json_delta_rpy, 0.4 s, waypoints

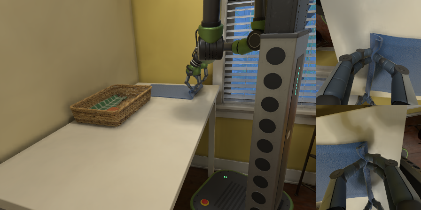R 419 -290 837, -4 -1 -100, -96 -27 5, 0, tips 0 -14 143, 12 0 145, -12 0 145. L 360 -104 837, -5 -2 -100, 96 28 -5, 0, tips 0 18 143, 12 0 144, -12 2 145. Base. Camera -321 984 1220, 63 -69 -35, -75 -65 -7

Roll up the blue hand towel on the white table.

{"right": {"position": {"x": 43.1, "y": 11.4, "z": -26.6}, "rotation": {"roll": -2.7, "pitch": 8.7, "yaw": -0.2}, "thumb": {"thumb_x": 0.0, "thumb_y": 22.9, "thumb_z": -11.5}, "index": {"index_x": 0.0, "index_y": -18.0, "index_z": -10.0}, "middle": {"middle_x": 0.0, "middle_y": -18.0, "middle_z": -10.0}}, "left": {"position": {"x": 43.0, "y": 12.6, "z": -27.0}, "rotation": {"roll": -2.6, "pitch": 8.7, "yaw": -0.2}, "thumb": {"thumb_x": 0.0, "thumb_y": -23.5, "thumb_z": -10.8}, "index": {"index_x": 0.0, "index_y": 16.5, "index_z": -9.6}, "middle": {"middle_x": 0.0, "middle_y": 19.1, "middle_z": -11.3}}, "base": {"forward": 0.1, "left": -0.1, "turn_left": 0.0}}
